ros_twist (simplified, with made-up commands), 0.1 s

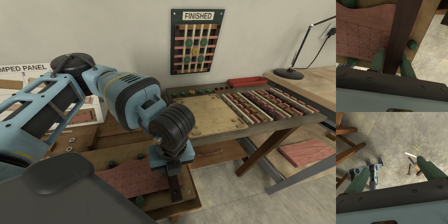R 379 -399 955, 0 1 -100, 1 -100 -1, 110. L 347 104 855, -1 0 -100, 65 -76 -1, 34. Base. Head 29 41. Camera 215 40 1228, 66 36 -66, 48 -88 0

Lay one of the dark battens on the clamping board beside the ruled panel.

right_twist: {linear: {x: 0.000, y: 0.000, z: 0.000}, angular: {x: 0.00, y: 0.00, z: 0.00}}
right_gripper: {position: 0.110}
left_twist: {linear: {x: -0.002, y: -0.001, z: 0.007}, angular: {x: 0.00, y: 0.00, z: 0.00}}
left_gripper: {position: 0.042}
cmd_vel: {linear: {x: 0.000, y: 0.000}, angular: {z: 0.00}}
head: {pan: 0.00, tilt: 0.00}
